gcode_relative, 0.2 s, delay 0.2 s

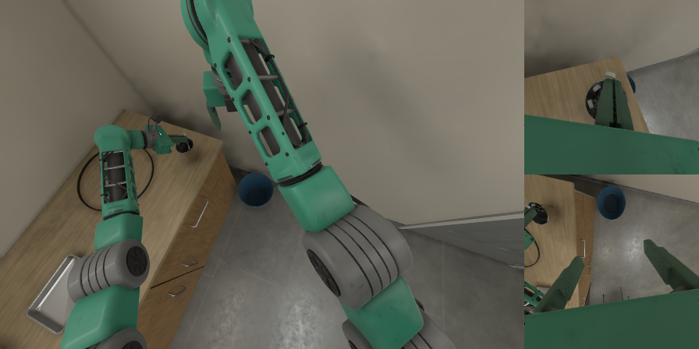R 560 32 1161, 0 0 -100, 0 -100 0, 104. L 685 276 921, 42 -60 -68, -82 -58 0, 1. Base. Camera 256 -5 1549, 36 -3 -93, -8 -100 0

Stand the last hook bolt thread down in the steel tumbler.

T2 G91 G1 X-0.3 Y0.5 Z-11.5 A0.0 B0.0 C0.0 S0.0
